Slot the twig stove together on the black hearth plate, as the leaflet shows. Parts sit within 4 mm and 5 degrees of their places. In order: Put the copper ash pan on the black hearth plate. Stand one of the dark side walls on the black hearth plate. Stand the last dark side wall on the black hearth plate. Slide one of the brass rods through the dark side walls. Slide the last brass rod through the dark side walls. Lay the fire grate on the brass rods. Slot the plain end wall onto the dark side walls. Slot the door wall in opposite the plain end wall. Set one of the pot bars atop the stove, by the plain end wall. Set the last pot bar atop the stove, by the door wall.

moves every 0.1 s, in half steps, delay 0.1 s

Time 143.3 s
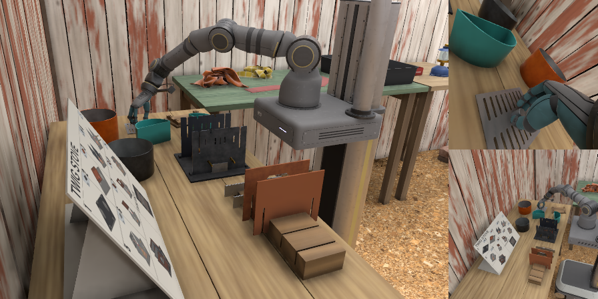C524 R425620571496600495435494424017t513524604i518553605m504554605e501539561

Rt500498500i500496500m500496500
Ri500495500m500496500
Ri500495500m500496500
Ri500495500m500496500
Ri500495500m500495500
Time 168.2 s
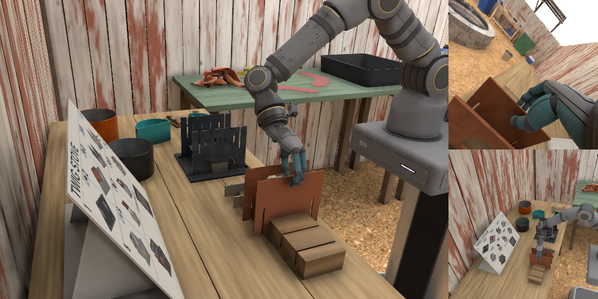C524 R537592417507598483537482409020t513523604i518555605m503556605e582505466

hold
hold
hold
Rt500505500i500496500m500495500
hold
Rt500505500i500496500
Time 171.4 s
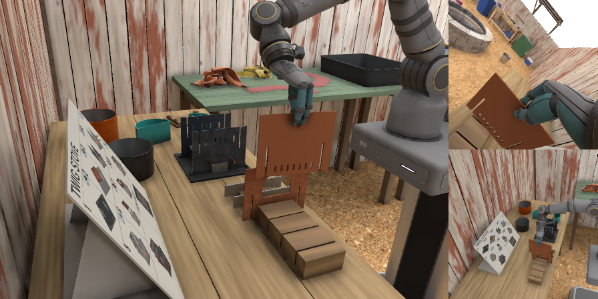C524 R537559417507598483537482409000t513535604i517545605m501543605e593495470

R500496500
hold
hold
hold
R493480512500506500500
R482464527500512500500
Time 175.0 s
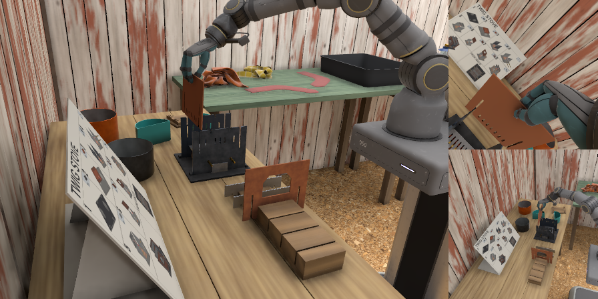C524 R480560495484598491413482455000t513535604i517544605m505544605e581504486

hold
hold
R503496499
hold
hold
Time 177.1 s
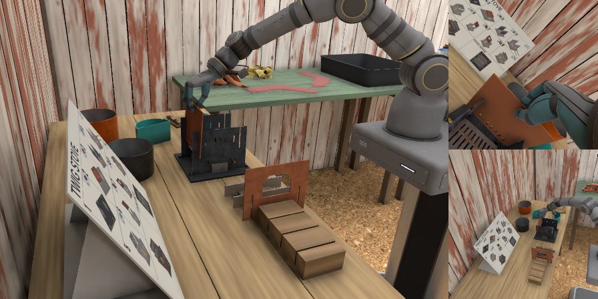C524 R481582495483598491411481460000t513535604i517544605m505544605e577508487

R500540500
R500542500
R500542500e485522498
R500540500501500498500e485522498
R500534500
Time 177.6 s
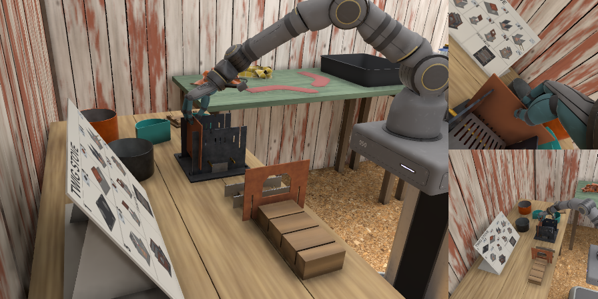C524 R480590495483598490411481460000t513535604i517544605m505544605e575511488

R500524500t506529483i499480489m500487492
R500514500
hold
Rm502490494
hold
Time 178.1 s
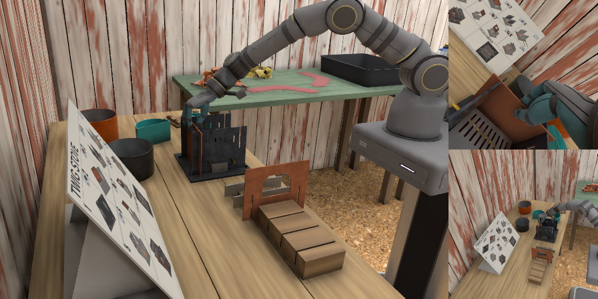C524 R480595495484598491410482459000t513535604i518544605m503544605e573514488

hold
Rt504529483i498481490m499486492
R503500499t502516493i499490496m498492496
Rt499500500i499500500m499500500
Rt500499500i500501500m501501500
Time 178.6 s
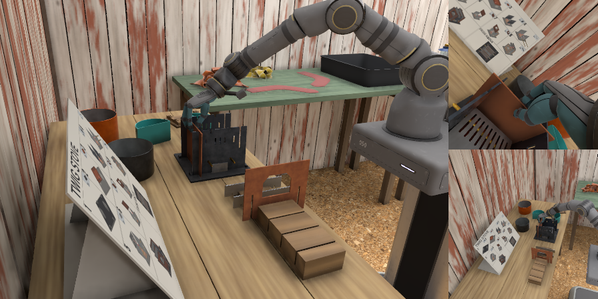C524 R480595495484598491410481460000t514534604i518545605m505545605e573514488

Rt500499500i500501500m501502500
Rt500498499i500501499m501502499
Ri500502499m501502499
Rt500492500i500507500m500507500
Ri500509500
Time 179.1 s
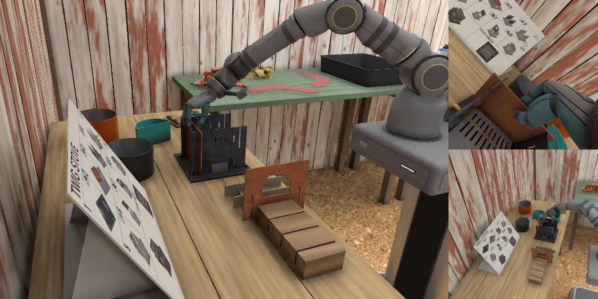C524 R481595495484598491410482460006t513531603i518549605m506549605e573514488

Ri500506501m498505501
Ri500502500m498502500
R500496500i500499500
R500492500t499500501i500499500m499500500
R500480500
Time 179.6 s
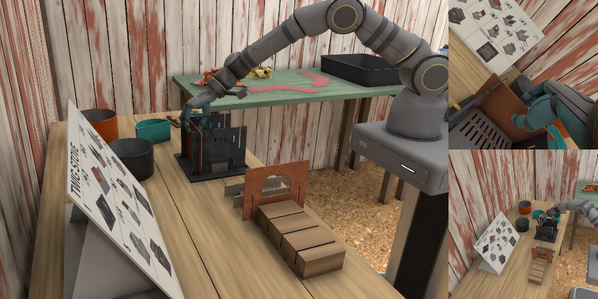C524 R481594495484598491410482460017t513525604i518554605m504554605e573514488

R500468500
R500454500
R500448500
R498450499
R498458499
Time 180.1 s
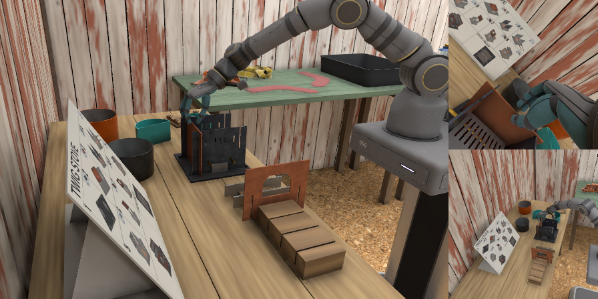C524 R481586495484598491410482460016t513525605i518554605m504554605e576510487

R500472500
hold
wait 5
R498500499
hold
hold
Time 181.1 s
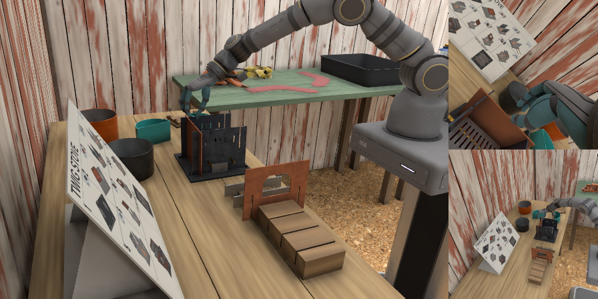C524 R480583495484598491410482460016t513525605i518554605m504554605e577509487

hold
R509480489500492500500t500498500i500502500m500502500
R520462474500482500500
R539456449500466500500
R558466428500452500500
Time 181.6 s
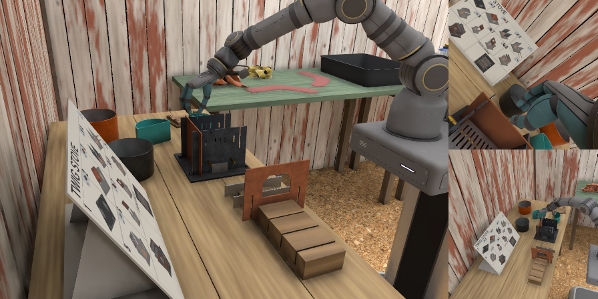C524 R483579491485598490414481452020t512523605i518556605m504556605e579506486

R569478413500440500500
R575486407500436500500
R576492405500434500500
R577496404501434498500
R577498404501434498500e513488478
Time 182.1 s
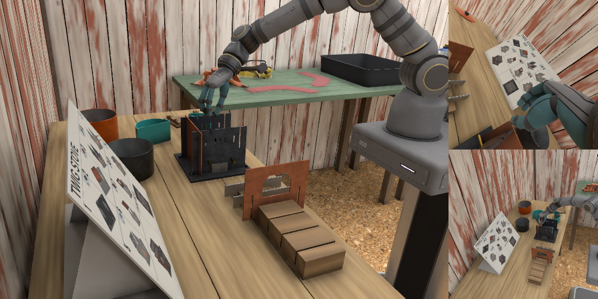C524 R498575473490598485442482421020t512523605i518556605m504556605e584501484

R577498404501434498500
R577498404500434500500
R576500405500436500500
R576502405500436500500
R574502404500436500500
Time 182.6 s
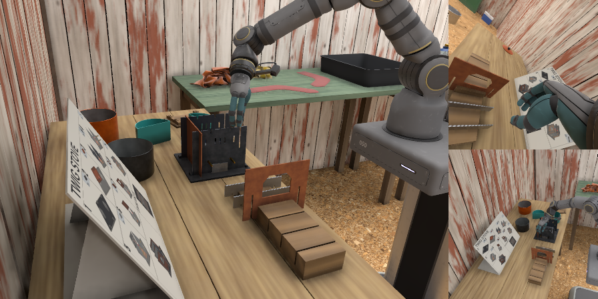C524 R514576453497598483483482403020t512523605i518556605m504556605e586499480

R574504404500434500500
R574508404500436500500
R570514411500440500500
R565520420500446500500
R549528440500460500500
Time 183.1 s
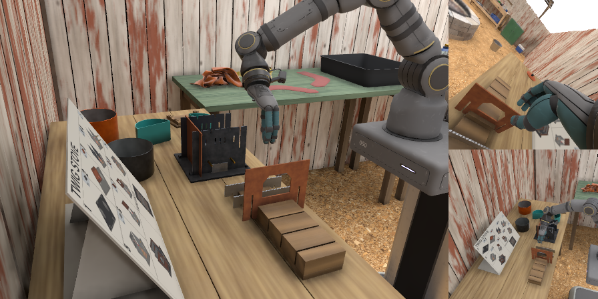C524 R527577436503598483522483404020t512523605i518556605m504556605e586499475

R530534464501474498500
R515528483
hold
R501506498
hold
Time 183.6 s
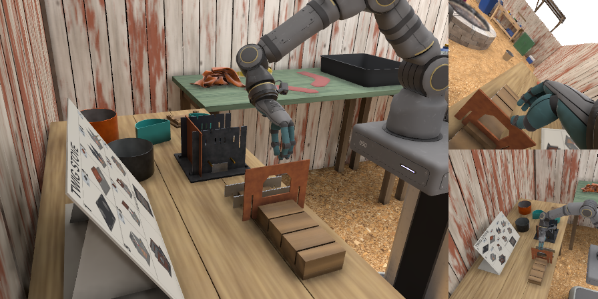C524 R533582429507599484537483408020t512523605i518556605m504556605e584502472

hold
hold
R499516502497500501500
R499534502
R499546502
R497546501e483520490
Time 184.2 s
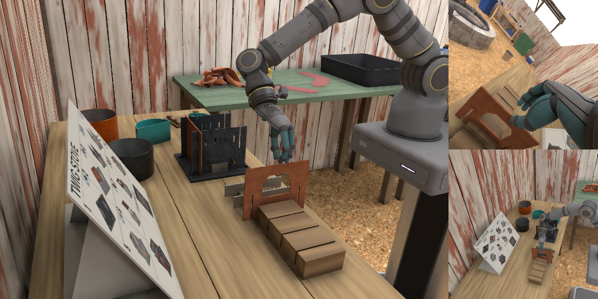C524 R533587429506598483537482409020t512523605i518556605m504556605e582504472

R497538501
R500530500
hold
hold
R499502502
